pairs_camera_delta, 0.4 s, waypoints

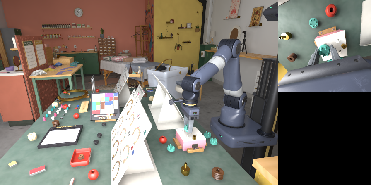R 241 175 849, 2 95 31, -14 -30 94, 36. Base. Camera 547, -3 -95 -31

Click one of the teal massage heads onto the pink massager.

position x=+1 y=+9 z=+3 rotation rx=+0.0 ry=+0.8 rz=+0.1 grip=-10 | base forward=+0 left=+0 turn_left=+0.0
